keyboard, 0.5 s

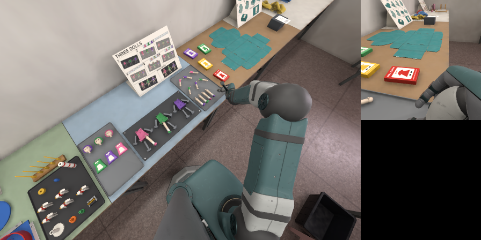R 271 713 548, -44 76 47, 79 9 61, 11, tips 16 29 124, 15 65 126, 6 44 74. Base. Head 53 66. Camera 1601, 0 91 41, 100 0 0

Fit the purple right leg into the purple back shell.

> a43 f43 w16 k2 q5 l1 x2
